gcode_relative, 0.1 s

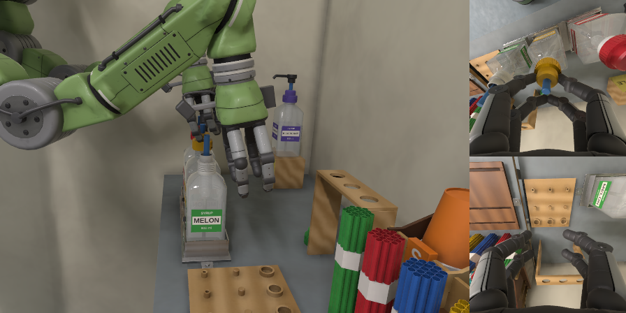R 461 -352 977, 20 -4 -98, 22 98 0, 49, tips 19 -32 147, 18 32 147, -18 32 146, -18 -32 147. L 492 -55 984, 20 -16 -97, 54 84 -2, 29, tips 18 21 146, 18 -24 147, -18 -6 141, -18 6 141. Base. Camera 231 -826 1156, 38 89 -27, 92 -38 5

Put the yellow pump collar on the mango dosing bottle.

T1 G91 G1 X0.0 Y0.0 Z0.0 A0.0 B0.0 C0.0 S49.1
T2 G91 G1 X0.0 Y0.0 Z0.0 A0.0 B0.0 C0.0 S14.4
